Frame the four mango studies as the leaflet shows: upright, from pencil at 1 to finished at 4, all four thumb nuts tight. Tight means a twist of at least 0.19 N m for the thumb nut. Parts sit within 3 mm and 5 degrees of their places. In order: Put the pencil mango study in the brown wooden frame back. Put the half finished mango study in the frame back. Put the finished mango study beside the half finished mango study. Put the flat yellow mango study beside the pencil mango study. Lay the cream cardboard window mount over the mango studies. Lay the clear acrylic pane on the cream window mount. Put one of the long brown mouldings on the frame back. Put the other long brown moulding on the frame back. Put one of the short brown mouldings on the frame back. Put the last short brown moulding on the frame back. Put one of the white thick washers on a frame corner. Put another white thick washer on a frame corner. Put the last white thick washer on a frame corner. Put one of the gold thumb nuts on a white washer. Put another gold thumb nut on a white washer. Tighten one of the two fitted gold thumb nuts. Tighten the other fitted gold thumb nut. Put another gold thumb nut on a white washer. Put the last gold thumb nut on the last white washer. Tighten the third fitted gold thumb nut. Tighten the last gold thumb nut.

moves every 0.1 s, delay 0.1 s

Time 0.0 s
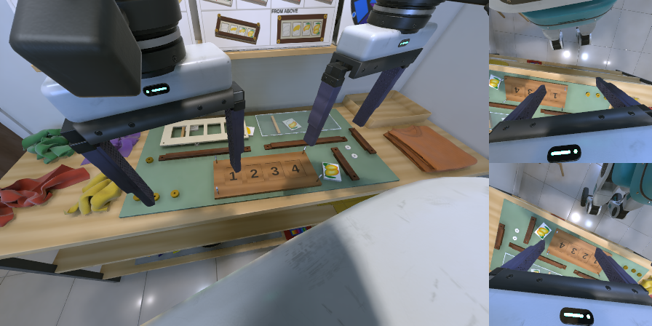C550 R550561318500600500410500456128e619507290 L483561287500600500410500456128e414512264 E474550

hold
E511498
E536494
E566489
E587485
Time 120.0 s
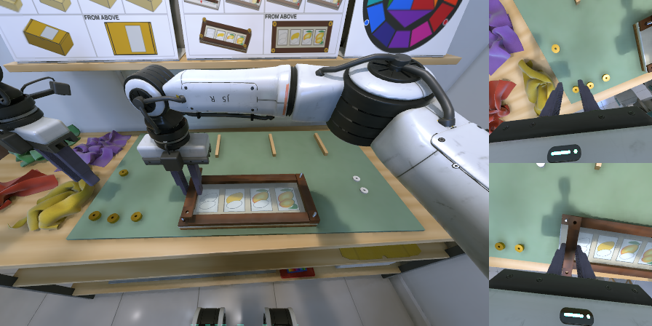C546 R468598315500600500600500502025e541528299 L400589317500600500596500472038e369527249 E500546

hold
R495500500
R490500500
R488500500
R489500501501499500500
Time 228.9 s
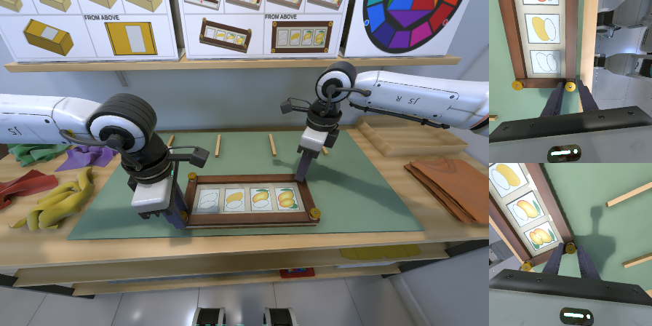C546 R546601333500600500542500591036e607533289 L463602298500600500528500404036e391524282 E500546

R500500500499445500500 L500500501500445500500
R500500500500445500500 L500500500500445500500e501494499
R500500500500445500500 L500500499500445500500
R500500500500445500500 L500500500500445500500
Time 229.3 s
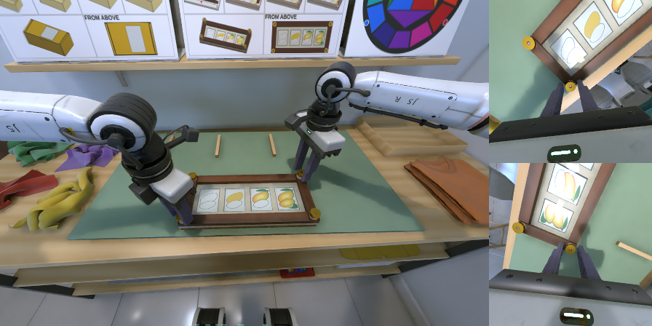C546 R546601333500600500462500592036e607534289 L463602298500600500590500456036e391522281 E500546

R500500500499445500500 L500500500500444500500e502493499
R500500500499444500500 L500500500500444500500
R500500500500444501500 L500499500500445500500
R500500500500445500500 L500500500500445500500
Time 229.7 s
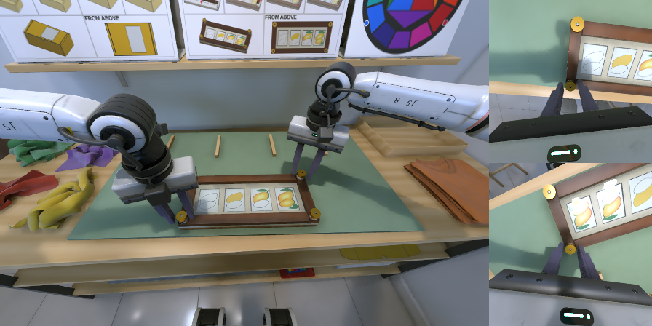C546 R546601333500600500406500534036e607535289 L463602298500600500593500537036e392519281 E500546

R500500500500455500500e499498500 L500500500500454501500e503493500
R500500500500471500500 L500500500500471501500
R501500501500486500464 L501500500500486500464
R500500500500495500500 L500500500
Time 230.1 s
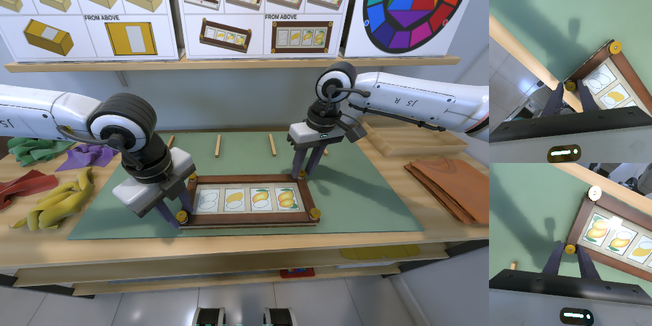C546 R546601333500600500405500470036e607535289 L463602298500600500551500586036e393517281 E500546

L500500500500499500500
L500500500
hold
hold
